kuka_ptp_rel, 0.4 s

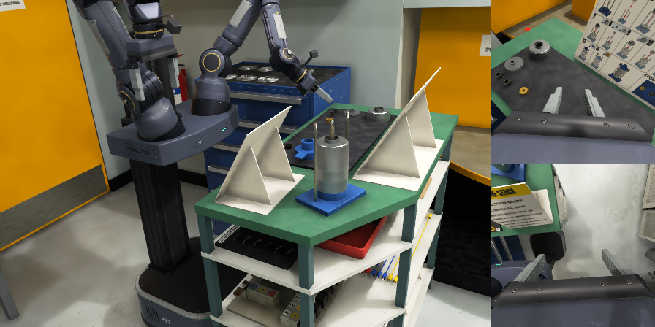R joints 11 -3 -5 90 -19 87 -16, 343 -401 1217, 0 0 -100, 0 -100 0, 110. L joints 20 28 26 127 -115 54 -54, 486 297 1015, 60 41 -68, 57 -82 1, 42. Torso joints 588. Base. Camera 1067 -1106 1453, -52 75 -42, 84 54 -7

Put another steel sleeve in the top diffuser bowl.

L: PTP_REL {A1 8.77, A2 0.04, A3 -5.92, A4 -0.17, A5 -6.50, A6 -1.84, A7 7.20}
